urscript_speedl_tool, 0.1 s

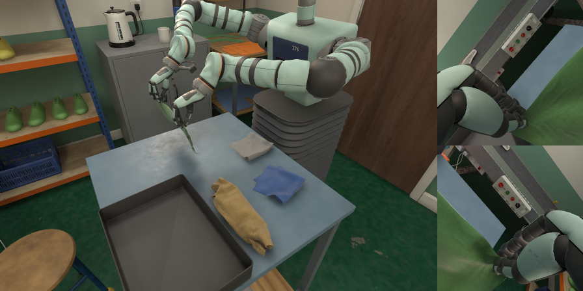R -221 403 816, -12 99 -7, -80 -14 -58, 0, tips 13 32 105, 18 42 105, 1 41 106. L -116 402 644, -12 99 -7, 88 14 46, 0, tips 13 -32 105, 18 -40 105, 7 -42 106. Base. Camera 576, -1 60 80, 100 1 0

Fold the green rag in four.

speedl(in_tool([0.013, -0.172, 0.030, 0.00, 0.00, 0.00]), a=5) # right
rq_move(253) # right
set_thumb([0.000, 0.000, 0.000]) # right
set_index([0.000, 0.000, 0.000]) # right
set_middle([0.000, 0.000, 0.000]) # right
speedl(in_tool([0.008, 0.170, 0.025, 0.00, 0.00, 0.00]), a=5) # left
rq_move(255) # left
set_thumb([0.000, 0.000, 0.000]) # left
set_index([0.000, 0.000, 0.000]) # left
set_middle([0.000, 0.000, 0.000]) # left
set_base([0.000, 0.000, 0.00])
